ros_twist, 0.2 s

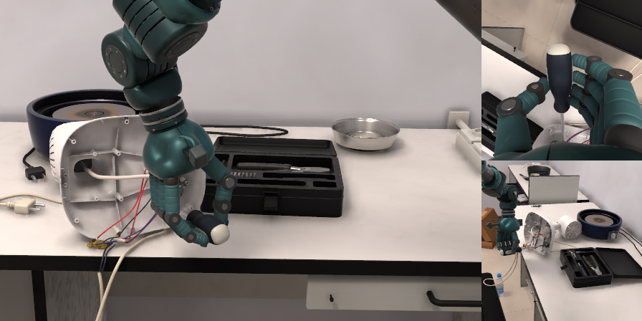R 380 444 90, -1 -33 -94, -42 86 -30, 24, tips 0 -24 145, 35 19 146, 12 19 146, -12 18 146, -35 16 147. Camera -571 403 510, 94 -1 -33, 0 -100 2

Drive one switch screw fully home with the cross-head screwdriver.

twist: {linear: {x: 0.001, y: -0.003, z: 0.002}, angular: {x: 0.24, y: 0.10, z: -0.03}}
gripper: {position: 0.009}
thumb: {thumb_x: 0.000, thumb_y: 0.000, thumb_z: 0.000}
index: {index_x: 0.000, index_y: 0.000, index_z: 0.000}
middle: {middle_x: 0.000, middle_y: 0.000, middle_z: 0.000}
ring: {ring_x: 0.000, ring_y: 0.000, ring_z: 0.000}
little: {little_x: 0.000, little_y: 0.000, little_z: 0.000}
